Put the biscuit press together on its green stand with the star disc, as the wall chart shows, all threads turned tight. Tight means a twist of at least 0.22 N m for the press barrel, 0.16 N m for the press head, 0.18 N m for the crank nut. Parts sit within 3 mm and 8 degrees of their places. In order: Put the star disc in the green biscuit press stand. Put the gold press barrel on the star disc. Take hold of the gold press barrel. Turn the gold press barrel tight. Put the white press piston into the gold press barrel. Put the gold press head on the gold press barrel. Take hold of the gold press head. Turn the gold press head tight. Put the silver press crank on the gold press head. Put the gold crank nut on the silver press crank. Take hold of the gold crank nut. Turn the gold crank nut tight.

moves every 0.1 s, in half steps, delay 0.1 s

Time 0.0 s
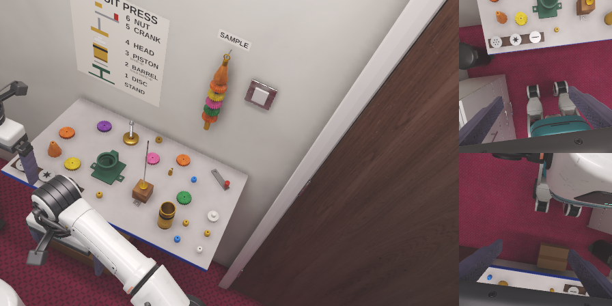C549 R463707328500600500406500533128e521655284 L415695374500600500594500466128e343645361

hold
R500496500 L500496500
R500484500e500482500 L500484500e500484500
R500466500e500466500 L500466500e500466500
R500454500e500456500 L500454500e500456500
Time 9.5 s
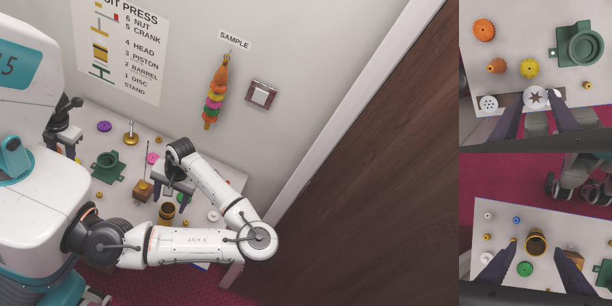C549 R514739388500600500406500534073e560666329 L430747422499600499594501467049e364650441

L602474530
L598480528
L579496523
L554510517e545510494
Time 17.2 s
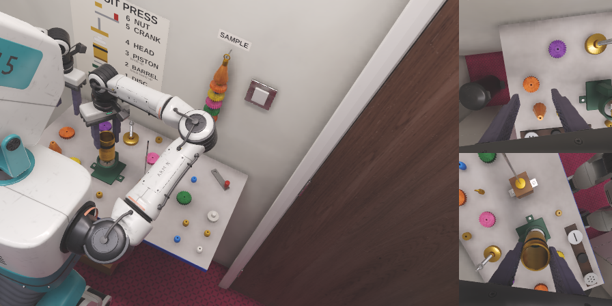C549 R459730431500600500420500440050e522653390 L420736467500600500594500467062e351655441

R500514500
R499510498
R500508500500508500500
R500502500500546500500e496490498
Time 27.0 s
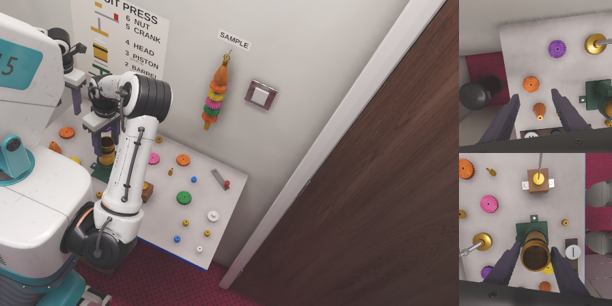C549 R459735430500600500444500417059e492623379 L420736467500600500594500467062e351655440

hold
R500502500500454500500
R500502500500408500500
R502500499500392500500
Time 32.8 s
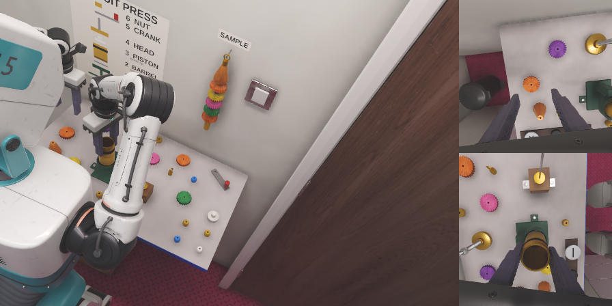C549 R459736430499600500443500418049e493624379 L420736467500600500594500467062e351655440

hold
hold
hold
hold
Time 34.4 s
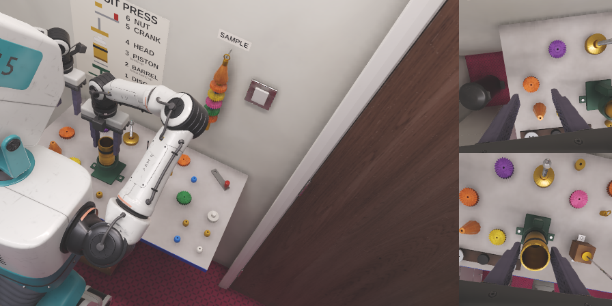C549 R459736430500600500598500479058e513639387 L420736467500600500594500467062e351655440

R500500500500392500500
R500500500500392500500
R500500500500390500500e516526507
R500500500500390500500
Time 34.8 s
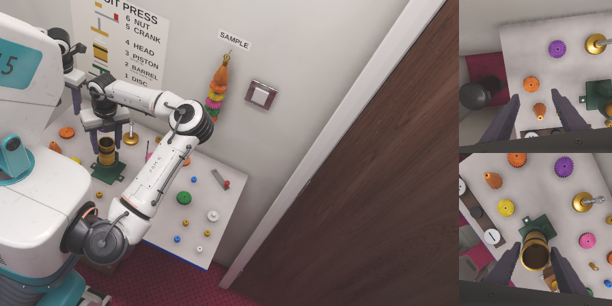C549 R459736430500600500582500557058e517645389 L420736467500600500594500467062e351655441

R500500500500392500500
R500500500500392500500e510524506
R500502500500392500500
R498500501500390500500
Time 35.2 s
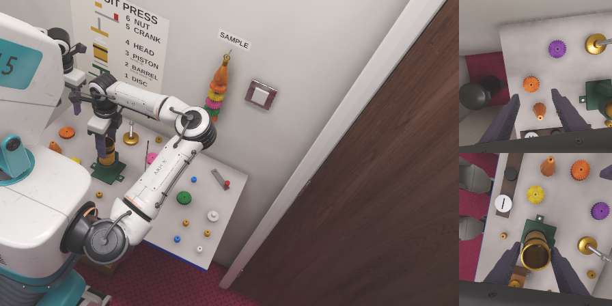C549 R459736430500600501513499599058e521651390 L420736467500600500594500467062e351655440

R500500500499390498500e506518506
R500500500499400498481
R500500500500436500500
R500500500
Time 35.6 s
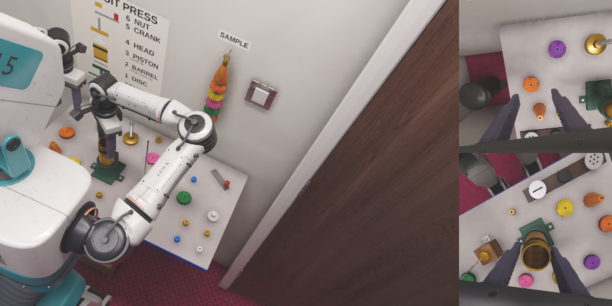C549 R459736430500600500438500578058e522655391 L420736467500600500594500467062e351655440

R500500500500496500500
hold
hold
hold
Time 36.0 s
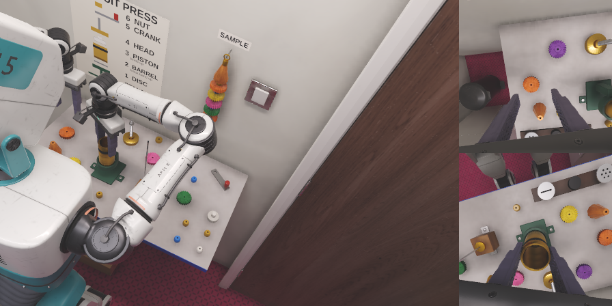C549 R459736430500600500430500571050e523656391 L420736467500600500594500467062e351655441

hold
R499500498500546500500
R499500498500590500500
R499500498500604500500e490476494
R499500498500606500500
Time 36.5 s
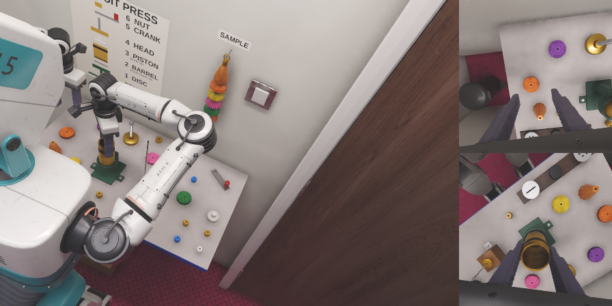C549 R459736430500600500457500590050e522655391 L420736467500600500594500467062e351655441

R500500500500606500500
R500500500500606500500
R500500500500606500500e487472494
R500500500500606500500
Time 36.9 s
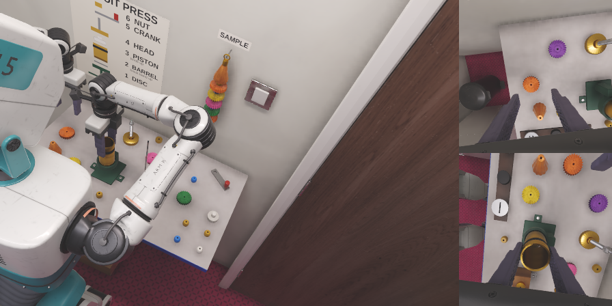C549 R459736430500600500544500590050e520650390 L420736467500600500594500467062e351655440

R500500500500606500500
R500500500500606500500
R500500500500606500500e480470491
R500500500500606500500
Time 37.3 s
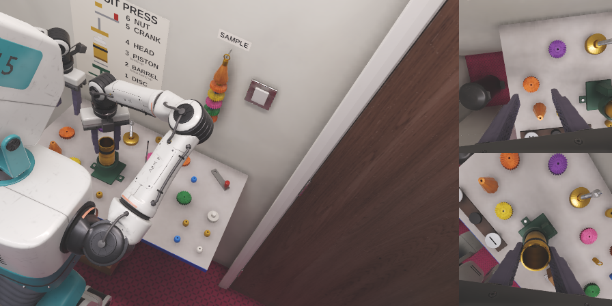C549 R459736430500600500595500531050e517644389 L420736467500600500594500467062e351655441

R500500500500604500500
R500500500500604500500
R500500500500606500500e472468489
R500500500500606500500
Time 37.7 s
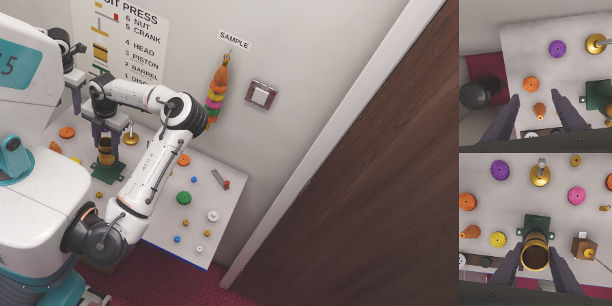C549 R459736430500600499593500463050e512638387 L420736467500600500594500467062e351655441

R500500500500606500500
R502500499500606500500
R502500499500606500500
R502500499500600500500
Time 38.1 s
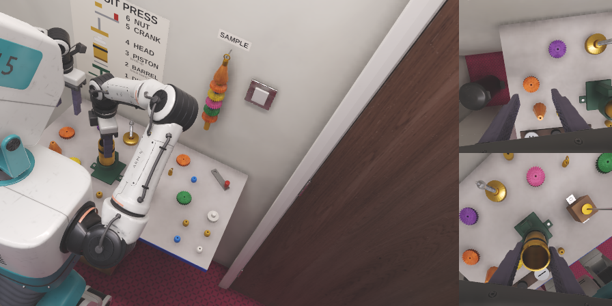C549 R459736430499600499537500407050e505631384 L420736467500600500594500467062e351655441

R502500499500566500500
R502500499500532500500
R502500499500516500500
R502500499500512500500
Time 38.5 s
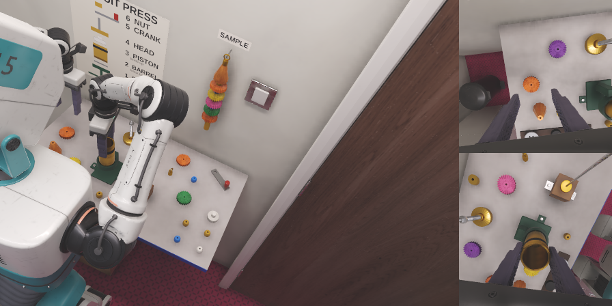C549 R459736430499600500485500401050e500628382 L420736467500600500594500467062e351655441

R502500499500512500500
R502500499499514498500
R502500499499516498500
R500500500500498500500
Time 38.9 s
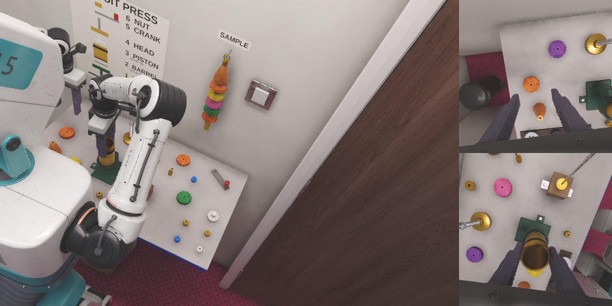C549 R459736430500600500477500403050e499627382 L420736467500600500594500467062e351655441

hold
hold
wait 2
R498500501501496502514
hold
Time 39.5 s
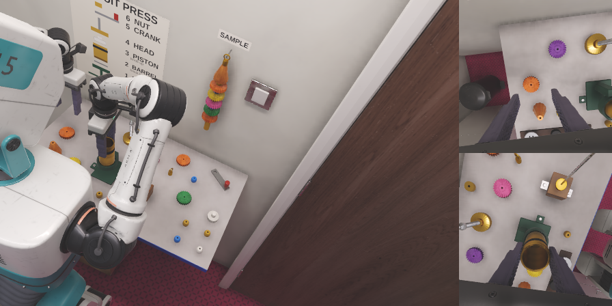C549 R459736430500600500478500402049e499627382 L420736467500600500594500467062e351655441

hold
hold
hold
R500500500500500500500
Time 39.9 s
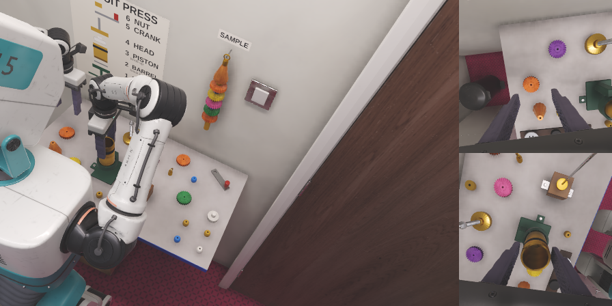C549 R459736430499600500479500402063e499627382 L420736467500600500594500467062e351655440

hold
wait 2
R502500499
R503500501
hold
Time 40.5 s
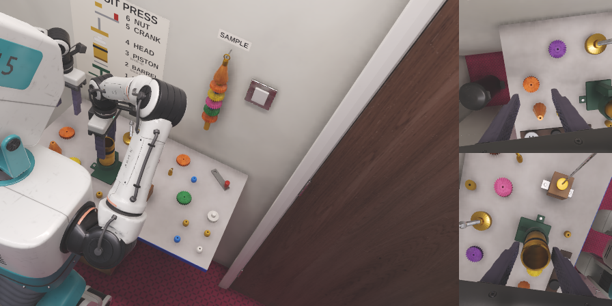C549 R459736430499600500479500402063e499627382 L420736467500600500594500467062e351655441

hold
hold
R500476500
R500448500
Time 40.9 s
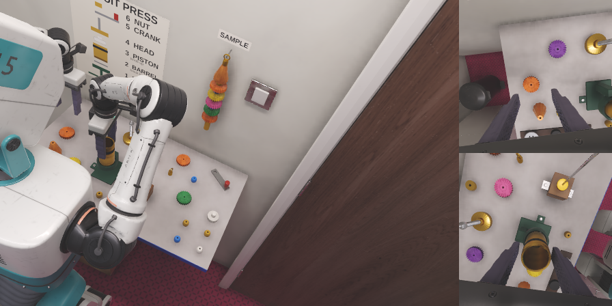C549 R459736430499600500479500402063e499627382 L420736467500600500594500467062e351655441

R504422500
R512410500
R536416502
R564434502498500501474e550494468
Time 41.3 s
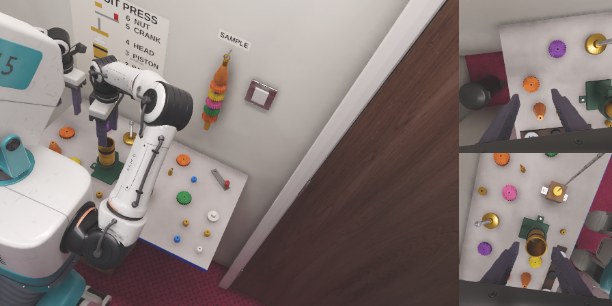C549 R461718431499600500479500402063e502622375 L420736467500600500594500467062e351655441

R586468504e574516479
R599502506e583534488
R601522505e585544491
R601530505501500497500e583550490
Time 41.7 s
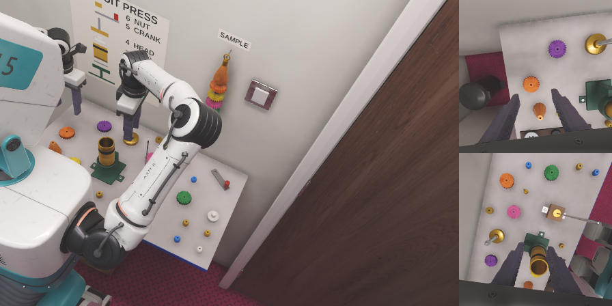C549 R478713432498600500479499402044e517625370 L420736467500600500594500467062e351655440

R600532503e582560489
R598532500e573558482
R598532493e567554472
R596532482e562550463
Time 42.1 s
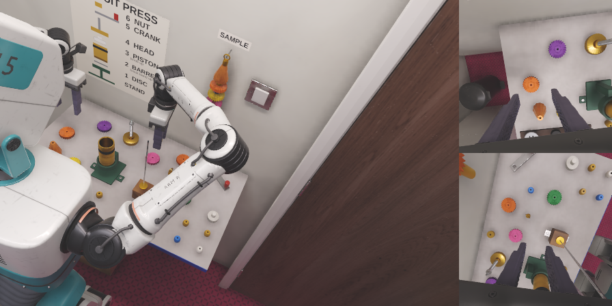C549 R502720432499600500479500402037e535637367 L420736467500600500594500467062e351655440

R594532470e559552455
R589532461e556552446
R584530450e549546438
R580530443e547552430
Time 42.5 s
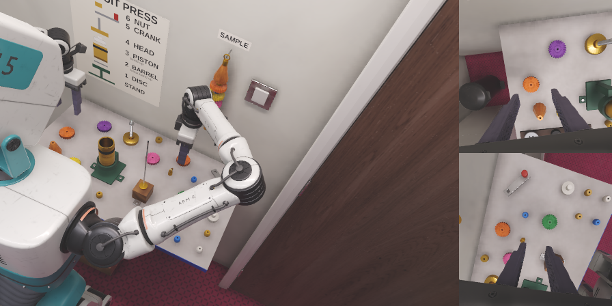C549 R523727425499600500479500402037e548649357 L420736467500600500594500467062e351655440

R577530438
R576532436
R574532437e526554426
R573536438e521560429
